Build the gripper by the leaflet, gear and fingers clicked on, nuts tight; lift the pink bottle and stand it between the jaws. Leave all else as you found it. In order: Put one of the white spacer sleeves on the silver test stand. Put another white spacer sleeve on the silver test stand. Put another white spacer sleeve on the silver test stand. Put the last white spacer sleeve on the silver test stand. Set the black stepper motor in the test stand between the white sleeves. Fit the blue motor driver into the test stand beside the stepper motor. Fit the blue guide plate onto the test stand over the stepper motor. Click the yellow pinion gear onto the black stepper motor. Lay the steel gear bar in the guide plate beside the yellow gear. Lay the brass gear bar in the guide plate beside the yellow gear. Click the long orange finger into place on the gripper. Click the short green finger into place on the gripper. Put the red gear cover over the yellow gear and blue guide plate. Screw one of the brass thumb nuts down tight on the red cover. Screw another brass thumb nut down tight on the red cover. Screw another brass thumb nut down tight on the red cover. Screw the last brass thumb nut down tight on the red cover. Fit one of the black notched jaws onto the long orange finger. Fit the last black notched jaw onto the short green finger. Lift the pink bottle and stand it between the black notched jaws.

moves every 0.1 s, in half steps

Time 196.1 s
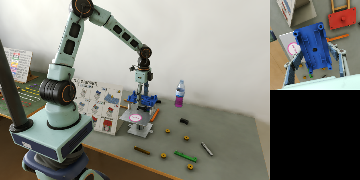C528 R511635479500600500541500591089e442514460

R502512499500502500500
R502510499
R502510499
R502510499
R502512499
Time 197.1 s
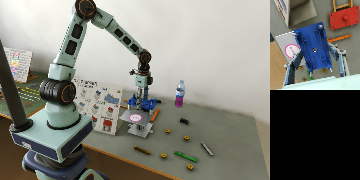C528 R511641479500600500541500591089e445516462

R502504499
hold
hold
R502504499500502500511
R502502499
hold
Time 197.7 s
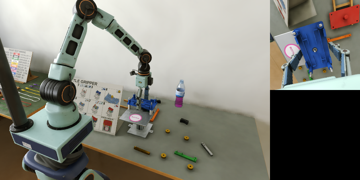C528 R512641479500600500542500591099e445517462

hold
hold
R498500501
hold
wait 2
R500480500
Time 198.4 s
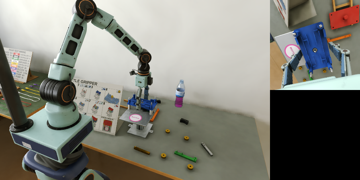C528 R511641479500600500542500591100e445516462

R498456501500498500460
R495428506500496500460
R488408511500494500460
R473398524498490501460
R458404540498490501460
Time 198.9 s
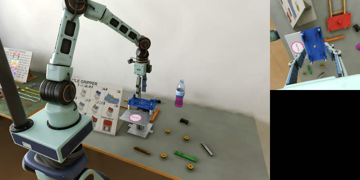C528 R509624481500600500539500592072e436509453

R439426559498488501473
R424448569498488501500
R414474579498488501500
R412494583500486500500
R412506580501486502500
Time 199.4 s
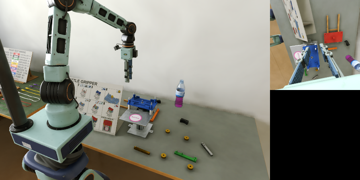C528 R488609501501600499527500596038e427506447

R412512580501486502500
R413518578501486502500
R410522577501486502500e471512535
R409524573500486500500
R407528572500484500500
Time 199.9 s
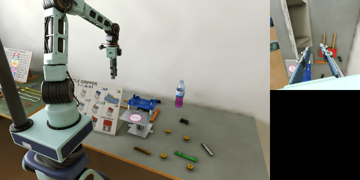C528 R467613520500600499515500599038e419508455

R406536565501484502500
R407540559501484502500
R404546555501484502500
R405548549501486502500
R406554543503486500500
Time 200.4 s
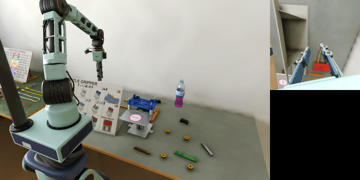C528 R441624536500600499500501600038e411514466

R405558539503486500500
R404562535501486502500
R406564531500486500500
R406566531500486500500
R405564532503486500500
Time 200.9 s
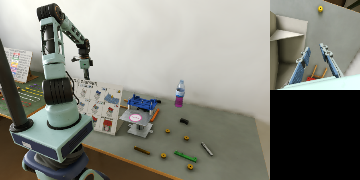C528 R415641546501600499487501599038e401524476

R405564532501488502500
R406564531501488502500
R406566531501488502500
R406566531503490500500
R409562528503492500500
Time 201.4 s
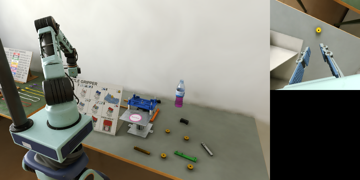C528 R389659555500600499476502597038e389539486

R420558526501492502500
R448550517
R477542509503498500500
R492524503
hold
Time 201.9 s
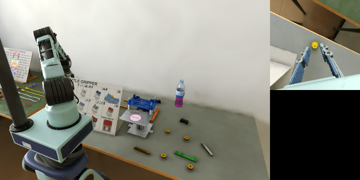C528 R374673560501600499471501596038e383550490

hold
hold
R500516500
R500530497
R500536497
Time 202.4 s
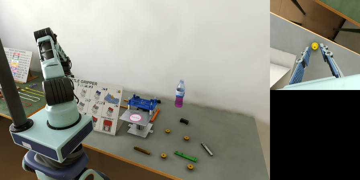C528 R374675560500600500471500596038e383552491

R500528500e493520507
R500516500e494512502
Re498504501
hold
R501498502500500500470
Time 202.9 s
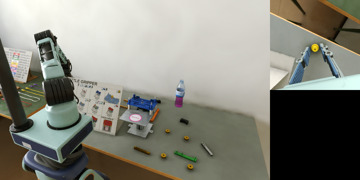C528 R374680559500600500471500596038e382554492

hold
hold
hold
hold
hold
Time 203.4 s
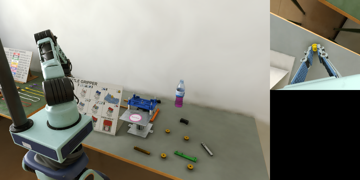C528 R374679559500600500471500596016e382554492

hold
hold
R505486496
R515466494
R542446487
R571438479
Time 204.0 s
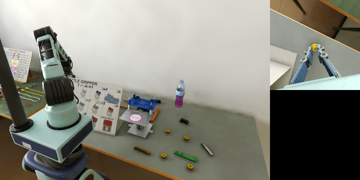C528 R376675559500600500471500596016e384548490

R589432473
R592430471
R594428469
R594426469
R594428469
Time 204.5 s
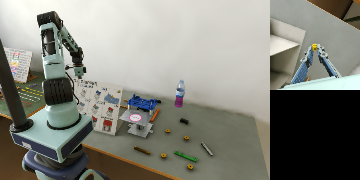C528 R403654550500600500471500596016e398529481

R595428471
R595428471
R594428469
R594430467
R595434464
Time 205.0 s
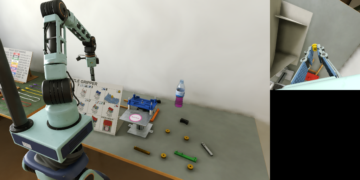C528 R429634542500600500471500596016e410517469

R597438460
R596442455
R596448448e526476461
R596452441
R595460437
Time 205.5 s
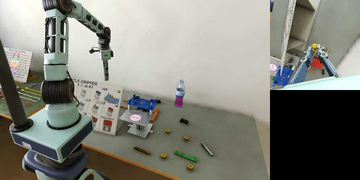C528 R452620530500600500471500596016e419510458

R595466434499502498500
R595474427
R590478423
R590480420
R589484418
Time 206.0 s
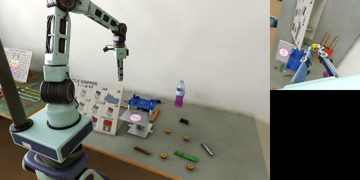C528 R478612510500600500472500596016e427506448

R591490417
R589496418
R588508420
R585526424
R570552437
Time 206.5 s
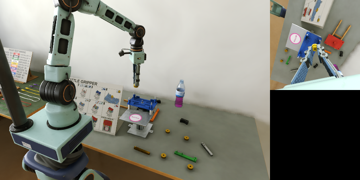C528 R502612488500600499472501596016e435506446

R549570455
R527570476
R509554491500502497500
R502528499
hold
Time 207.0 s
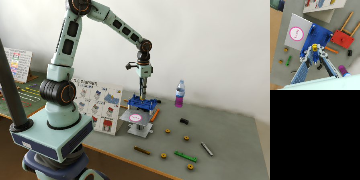C528 R511627479501600499473501596016e441510452

hold
R498500501
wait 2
R500502500
R500506500
R502510499
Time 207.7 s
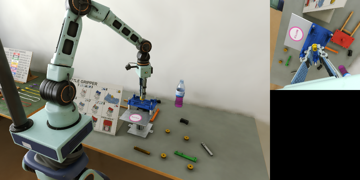C528 R511628479501600499473501596016e442510453

R502512499
R500512500
R500510500
R500510500
R500510500e501506512
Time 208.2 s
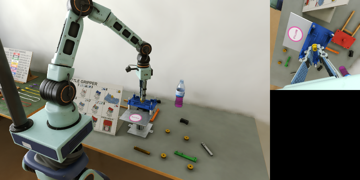C528 R511631479501600499473501596016e443511454

R500512500
R500512500
R500510500
R500510500
R500508500
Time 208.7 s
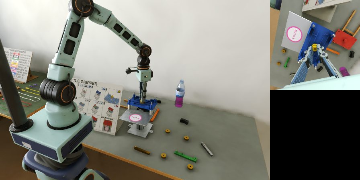C528 R511633479501600499473501596016e443512456

hold
hold
R500512500
R500516500
R500520500
R499524498
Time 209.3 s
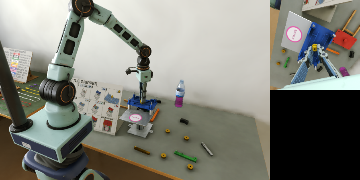C528 R511634479501600500473501596016e444513456

R500522500
hold
hold
R500514500
R500504500498502501511
hold
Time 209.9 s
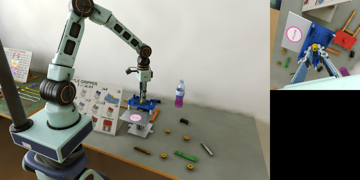C528 R511634479501600499473501596018e443513456

R499502498500500500500
hold
hold
hold
R500484500
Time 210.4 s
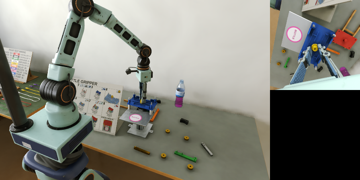C528 R511634479501600499473501596027e443512456

R504462499
R532444497
R562442490502500499540
R594466484500500497540
R612492478500500497540
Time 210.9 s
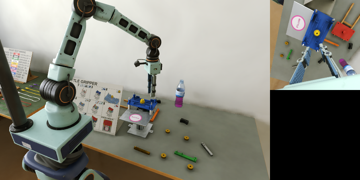C528 R523622477502600500473501596034e447513454

R621514477500502497540
R619526473500502497540
R616536466502500496540
R608546459504500495538
R601554449503502493500
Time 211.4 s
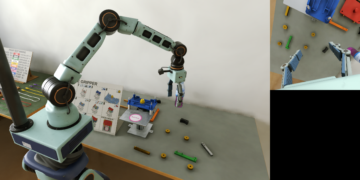C528 R557631467504600500474501597109e471528458

R593560445
R584566439503500493500
R580572433503500493500
R572574429503502493500
R566576428501502494500e558568468
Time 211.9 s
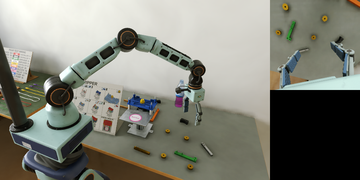C528 R578649450507600502475500597111e490545451

R565578426501500494500
R562578426501500494500
R559576428
R554570434501502494500
R535558460
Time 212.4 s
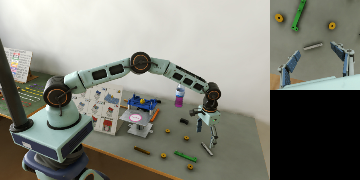C528 R593669431509600502475500597111e504567438

R517546483
R506526495
hold
R500500500
hold
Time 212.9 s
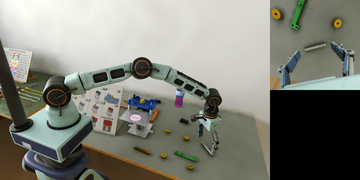C528 R595673430510599502475500597111e506572436

hold
hold
R502510499500498500500
R500522497
R500532497500498500500
R502534499
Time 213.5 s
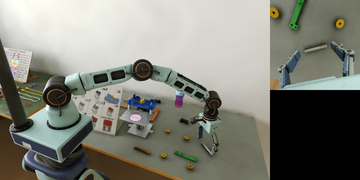C528 R595677430510599502474500597111e506575435

R502530499
R502520499
hold
hold
R500500500500500500469
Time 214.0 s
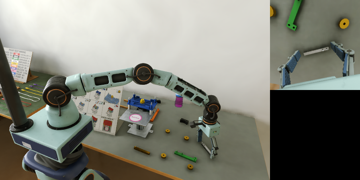C528 R595682430510599502474500597111e507578435

hold
hold
hold
hold
hold
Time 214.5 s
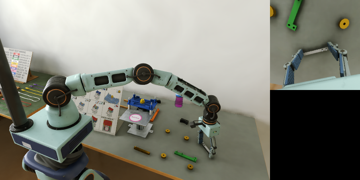C528 R595682430510599502474500596091e507579434

hold
hold
R500480500
R498454501
R500420503
R496400505500498500500
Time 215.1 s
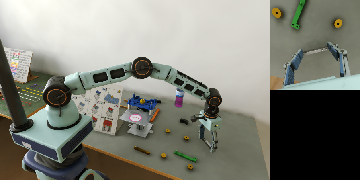C528 R595670430511599502474500596091e506572435

R485390521500490500500
R466396539498484501500e466418532
R452408560498480501500e456416544
R441418575500476503500
R434432580500474503500
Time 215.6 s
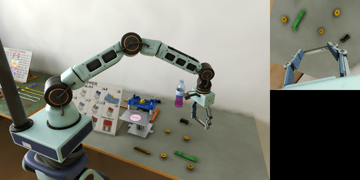C528 R584645444510599504457501590091e495549444

R429440583500472503500
R426444585498472501500
R421446582498470501500
R412450576500470503500
R406454568501470502500
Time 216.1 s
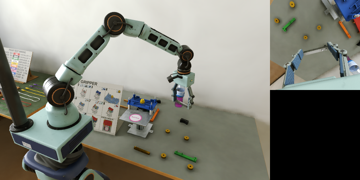C528 R562630465509599506435501576091e477530451

R397458562501470502500
R393462553500470503500
R388468544498470501500
R383474535498472501500
R379482531500474503500
